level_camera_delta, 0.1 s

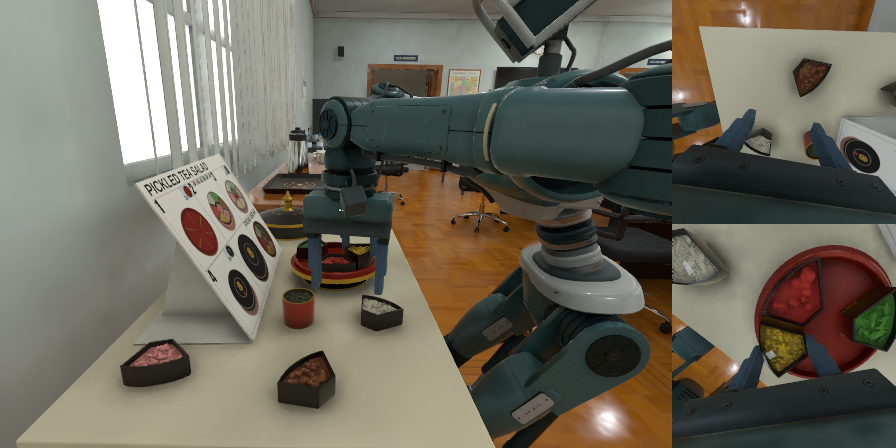R 56 276 726, 1 100 -1, -87 1 50, 57. L 19 216 439, 1 100 0, -98 1 21, 76. Base. Camera 359, 0 29 96, 100 -1 0

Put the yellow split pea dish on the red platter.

R500510500500500500490 L500500500 B500500500
